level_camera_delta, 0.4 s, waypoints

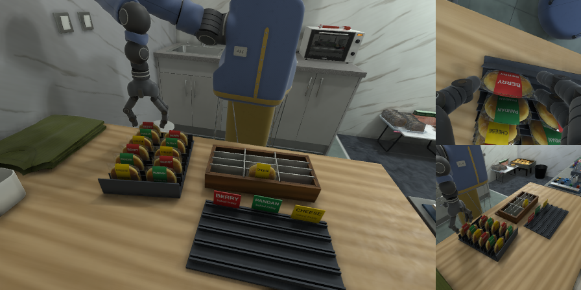R -262 406 726, 0 100 0, 100 0 10, 86, tips 0 -55 176, 15 53 178, -15 54 178. Base. Camera 503, 3 57 82, 100 -5 0

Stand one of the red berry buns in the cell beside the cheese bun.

R500500500500500500472t500506500i500495500m500495500 B500500500
